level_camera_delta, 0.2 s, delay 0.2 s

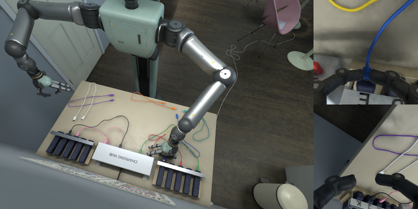R -634 827 487, 10 97 -22, 90 0 43, 26, tips 0 -23 129, 23 101 130, 0 21 130, -23 103 129. L 89 926 120, -23 90 -38, 95 12 -30, 7, tips 0 14 130, 23 -103 128, 0 -10 131, -23 -102 130. Base. Camera 966, 4 89 46, 100 -5 0

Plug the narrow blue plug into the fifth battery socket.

R500500500500500500499t500500500i500502499m500500500r500500500 L498499489500502500493t500489494i500500500m500516490r500498498 B500500500
